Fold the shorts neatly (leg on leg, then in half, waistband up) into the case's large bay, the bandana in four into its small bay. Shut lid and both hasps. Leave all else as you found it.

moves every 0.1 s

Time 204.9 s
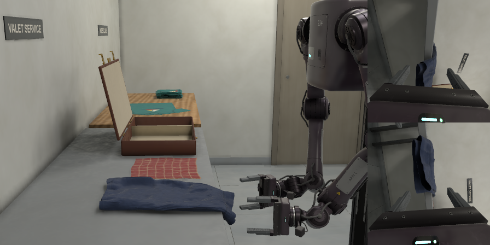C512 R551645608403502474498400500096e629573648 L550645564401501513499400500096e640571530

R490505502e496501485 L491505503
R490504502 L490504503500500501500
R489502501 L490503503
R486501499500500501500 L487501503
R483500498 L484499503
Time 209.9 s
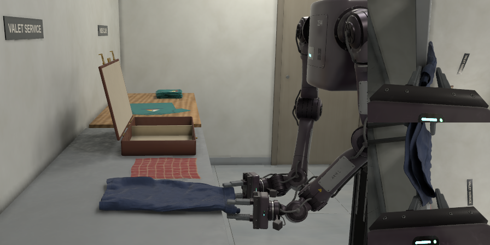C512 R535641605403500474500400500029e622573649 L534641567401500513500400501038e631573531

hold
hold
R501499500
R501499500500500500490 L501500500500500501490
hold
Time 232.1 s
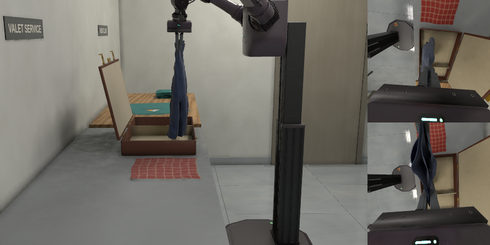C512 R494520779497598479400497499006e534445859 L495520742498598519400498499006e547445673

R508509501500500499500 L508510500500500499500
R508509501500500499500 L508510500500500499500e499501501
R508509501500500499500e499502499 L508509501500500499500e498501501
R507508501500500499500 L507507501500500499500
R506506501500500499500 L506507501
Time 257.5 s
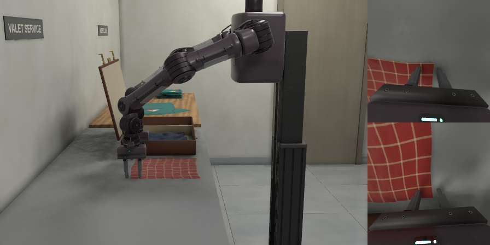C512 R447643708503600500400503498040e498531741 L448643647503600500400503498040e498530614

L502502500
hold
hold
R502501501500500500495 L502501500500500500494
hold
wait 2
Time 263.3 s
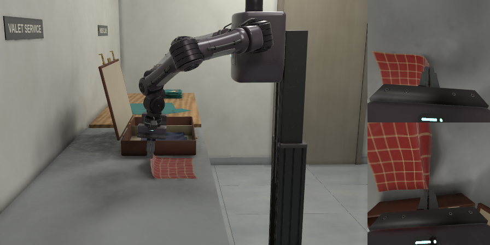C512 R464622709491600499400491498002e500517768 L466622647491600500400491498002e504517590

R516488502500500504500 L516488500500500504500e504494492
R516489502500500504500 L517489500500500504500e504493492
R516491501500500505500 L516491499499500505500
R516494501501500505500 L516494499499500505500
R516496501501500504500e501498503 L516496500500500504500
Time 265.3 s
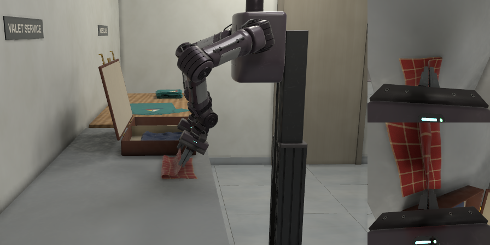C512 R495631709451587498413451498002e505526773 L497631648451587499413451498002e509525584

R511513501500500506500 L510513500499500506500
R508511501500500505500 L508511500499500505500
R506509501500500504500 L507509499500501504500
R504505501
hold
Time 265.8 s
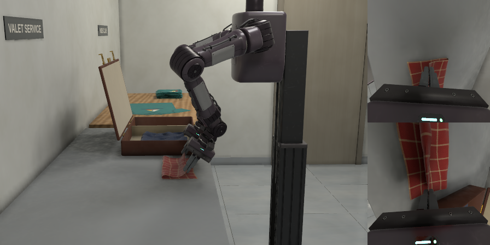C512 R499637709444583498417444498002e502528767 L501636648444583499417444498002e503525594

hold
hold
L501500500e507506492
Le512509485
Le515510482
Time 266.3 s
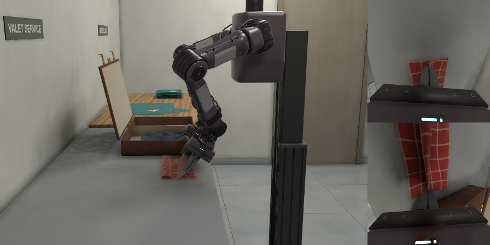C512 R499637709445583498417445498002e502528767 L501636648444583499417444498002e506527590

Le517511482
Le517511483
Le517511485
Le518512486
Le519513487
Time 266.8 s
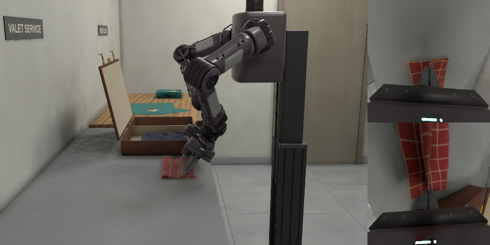C512 R499637709445583498417445498002e502528767 L501636648445583499417445498002e515533582

Le520514488
Le521514489
Le528518486
L501500498e525516490
Le522514493
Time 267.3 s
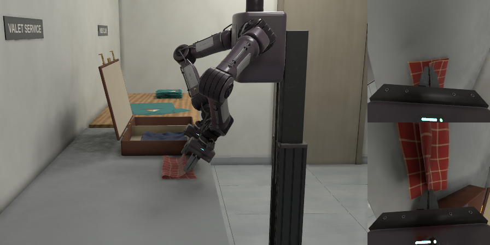C512 R499637709445583498417445498002e502528767 L501636648445583499417445498002e526540576

Le523514494
Le524514495
Le531518494
Le543523492
Le553529492
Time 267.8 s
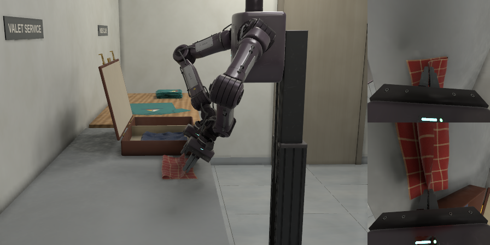C512 R498637710445583498417445498002e502528767 L501637649445584499416445498002e535545574

L503500495499499501500e542521496
Le533517500
Le528513501
L499499500e526512502
R501501501500500502500 L501501500500500501500e520510503
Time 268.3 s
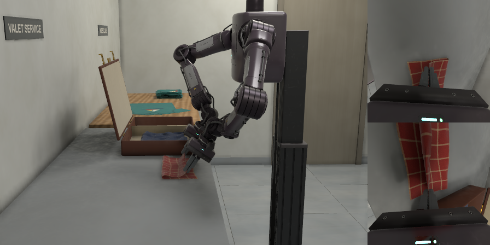C512 R499637709444583498417444498002e502528767 L501636648444583499417444498002e553554573

R504502500500500503500 L504502499500500503500e509506504
R506503500500501504500 L505504498499500505500
R507505500500501505500 L507505499499500505500
R507506501501500506500e495506480 L507505499500500505500
R506505501501500505500e495505477 L506504499500500505500
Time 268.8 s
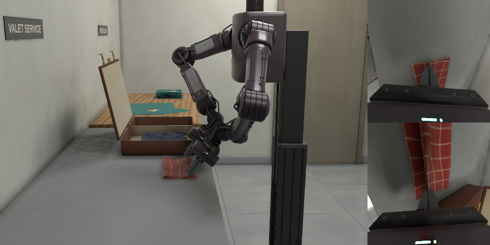C512 R502639709437578499422437498002e500530759 L504639648438578499422438498002e556557576

R504502500500500503500e497502483 L504503499499499504500
L502501499
hold
R501500502 L501499500500500500500
hold
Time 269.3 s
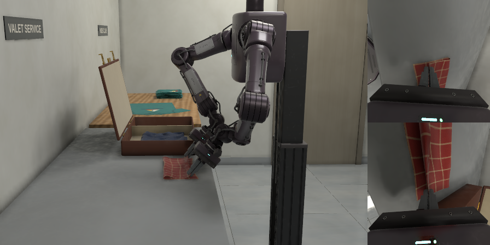C512 R502640709436577498423436498002e499531755 L504639647436577499423436498002e556558577

hold
R501499501501500500522 L501499499500500500522
hold
hold
R501499501
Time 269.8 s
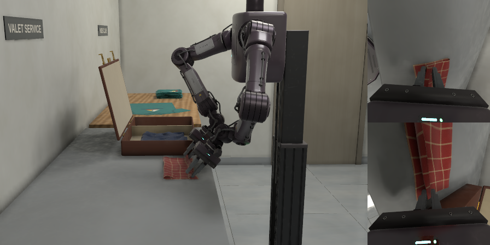C512 R502640709436577499423436498018e500531755 L504639647435576499424435498022e556558577

R502497500 L501497501
R503498501499500500500 L503498501
R504497500 L504496501
R506495500 L506495501
R510493501 L510493501
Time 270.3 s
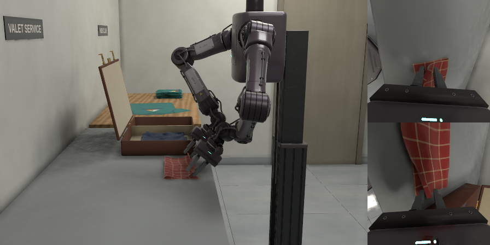C512 R504638709436577498423436498024e500531756 L506637647436577499423436498024e556558576

R513492500 L513492501
R514492500 L514492501
R513491501 L513491501
R510490501 L510490501
R507490500 L508490501
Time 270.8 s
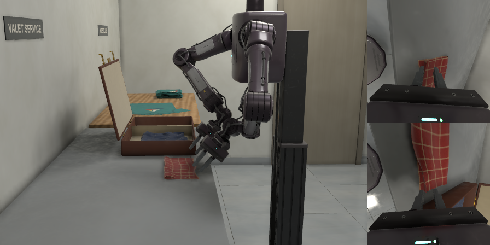C512 R510633709436577498423436498024e501532760 L512633647436577499423436498024e559558576

R504494501 L504494501e510502501
Le521503501
L501499501e527503502
Le528502503
R501500500 Le528502504
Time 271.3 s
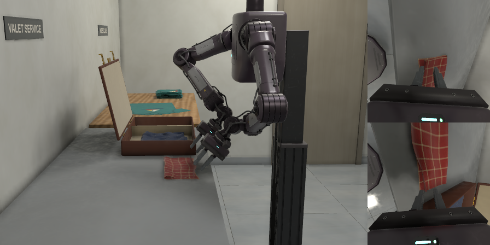C512 R511632709436577498423436498024e502532761 L513632647436577499423436498024e570559577

Le528502505
Le529501507
Le529501509
Le529500511
Le530500513
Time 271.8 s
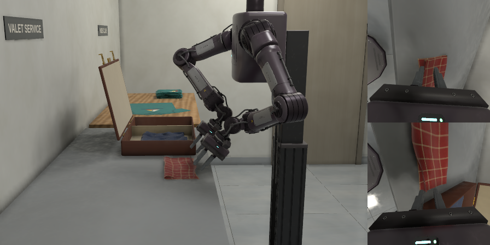C512 R511632709436577498423436498024e502532761 L513631647436577499423436498024e586560581

Le530499515
Le530499517
Le530498520
R500497500500500500516 L501498500500500500516e525498518
R499492500500500499500 L500492499500500499500e513498508
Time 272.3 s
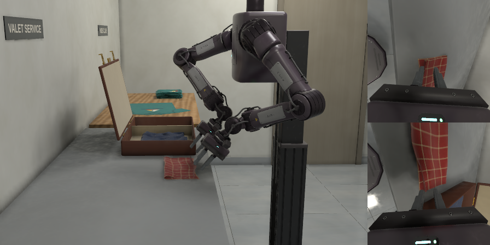C512 R511631709436577498423436498024e502532761 L513631647436577498423436498024e602559590

R498488499500500497500 L498487498500500498500
R496485499500500496500 L495485497501500496500
R493482498500500494500 L494483496501500494500
R491480496500500492500e531512544 L493482495501501493500
R490480497500500492500e541523541 L492482495501501492500
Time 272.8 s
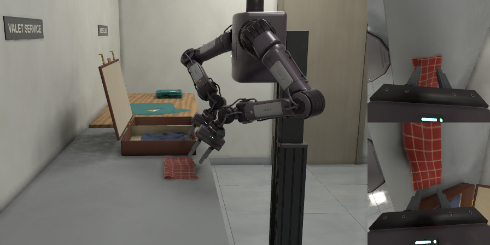C512 R507622708446584498416446498040e511533779 L509622645445583500417445498040e602558588

R491483498500500494500e543528528 L493484495501500492500
R490484498500500495500e537532512 L494486495502500493500
R490485497500500495500e529533498 L495488495502500494500
R492488498500500495500e518527490 L496490495501501495500
R494490498500500496500e505517487 L497492497500501496500
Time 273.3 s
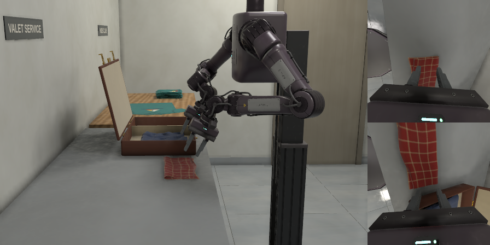C512 R502615707455590498411455498040e529550785 L506615642455589503411455498040e602558588

R495491495499500497500e479493486 L497492498500500497500
R495492498500500497500e455465487 L496492498501500497500
R494493503502501497500e456459490 L496493497501500497500
R495493503501501497500e473469492 L497493497501500497500
R494488500501500494500e479472494 L495489496501500494500
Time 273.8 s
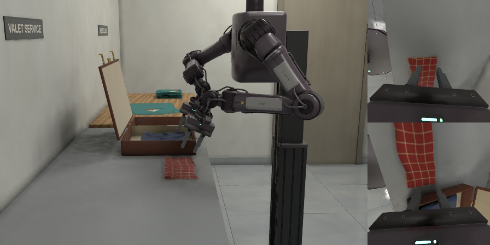C512 R499611707461592499408461498040e513537779 L503611641462592504408462497040e607561600

R490481498501500491500e479468495 L493483494501500491500
R486478497500500489500e484468496 L491480493501501490500
R486480497500500489500e488472498 L490481492502501490500
R488481497500500491500e490474497 L491483493502501491500e469518534
R491482497500500492500e491475496 L493485494501500492500e468515520
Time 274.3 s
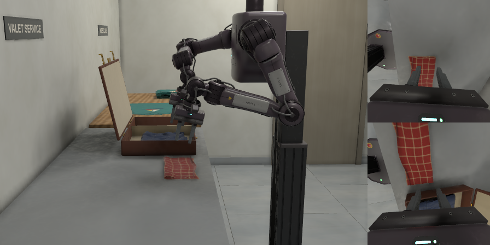C512 R491600705479598499402479498040e505521777 L498602637479597507402479498040e599572627

R493485497500500493500e493479496 L494487494501500493500e471511511
R495488497500500494500e495484497 L496489495501500494500e475508506
R497493499e497491498 L498492498e484505503
R499497500500500499500 L500497500500500499500e493503501
hold
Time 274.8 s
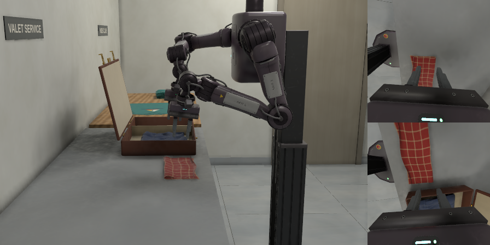C512 R489595705486599500401486498040e503513776 L496598635486599508401486498040e589576631

hold
R501502498500497500520 L500500498
R501504496501494500500e497496497 L499500497
R502504495501492500500e495488494 L499499497
R502505495501491500500e495487493 L499499496
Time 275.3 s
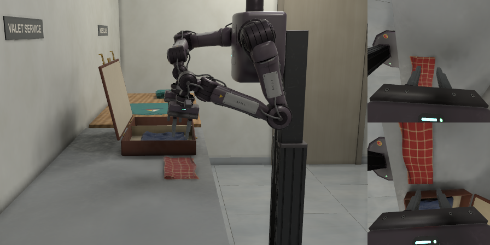C512 R489597703486599499402486489042e501511774 L495598634486599508401486498040e588576631

R503506494501490499500e496495494 L499500496
R503506493501489499500e497501493 L499500496
R503507493501487499500e497502494 L499499496
R503507492501486499500 L499499495
R503507491501485499500 L499500494
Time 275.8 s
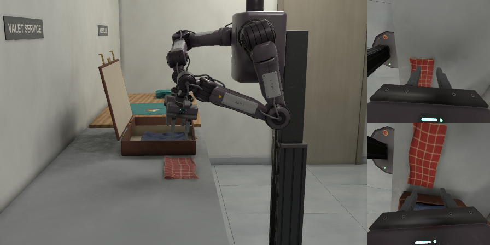C512 R490601699489599498407489465060e499510770 L494598632486599508401486497040e587576632

R503508491501484499500 L498499494
R503509491501484499500 L498499494
R503509490501484499500 L498500494
R503509490501483499500 L498500494
R503510490501482499500 L498500494
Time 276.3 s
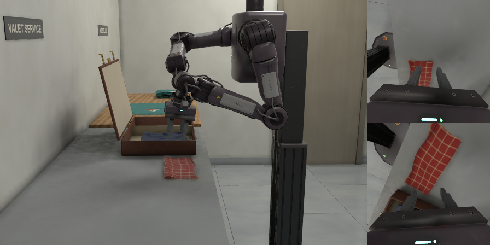C512 R491607694492600497423492437060e498512765 L493598628486599508401486498040e585576633

R503511490501482499500 L498499494
R504511490501483499500 L498499494
R504510490501483499500 L498499494
R503511490501482499500 L498499494
R503511491501483499500e497501487 L498500495
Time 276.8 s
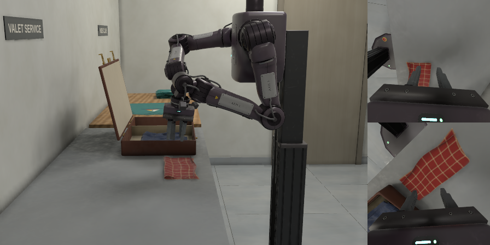C512 R492613688495600497449495414060e496515758 L491598625486599508401486497040e582577634

R503512491501484499500e497501486 L498500495
R503512491501484499500e497501485 L498499494
R503512491501484499500e498504487 L498499495
R502511492501485499500e499505488 L499499496
R503512493501486499500e499504487 L499499496
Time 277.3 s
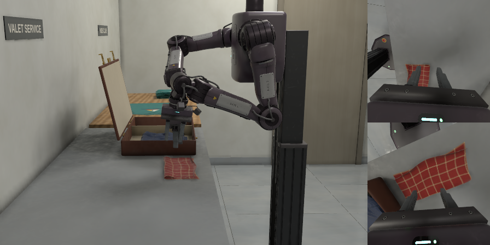C512 R493620683498600498474498403060e494516750 L489598622486599508401486498040e580577635

R503512493501488500500 L499499496
R503512494501489500500 L500500497
R502513495500490499500 L500500498
R502513495500491499500 L500499498
R502512497500492500500
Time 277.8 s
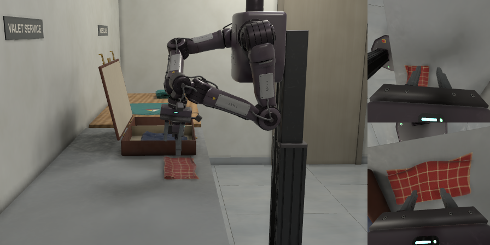C512 R494628679500600500497500400060e494519743 L488598620486599508401486498040e578577635

R502512498500494500500
R501512498500496500500 L501500501
R501512499
R501514500500499500500
R501515500
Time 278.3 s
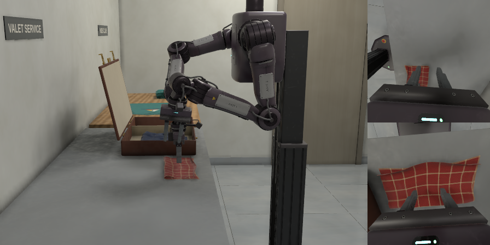C512 R494636679500600500502500400060e495523740 L488598620486599508401486497040e578577635

R501516501
R501516501
R501514501
R501510500
R501505500
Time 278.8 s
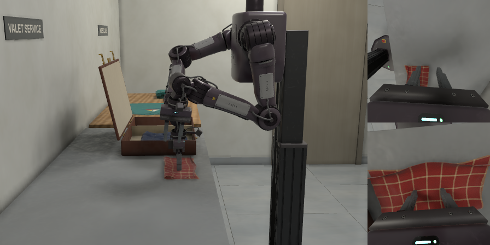C512 R494643678500600500502500400060e497528737 L488598620486599508401486498040e578577635

R501501501
hold
hold
R501501501500500500492
hold
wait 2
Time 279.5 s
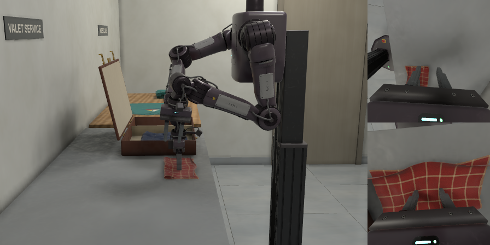C512 R494643678500600500502500400052e497528737 L488598620486599508401486497040e578577635

hold
hold
R501501501500500500493
hold
hold
hold
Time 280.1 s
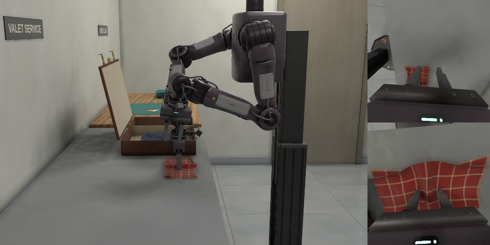C512 R494643678500600500502500400046e497528737 L488598620486599508401486497040e578577635

R501501502500500500492
hold
hold
hold
R501501501500500500493
hold
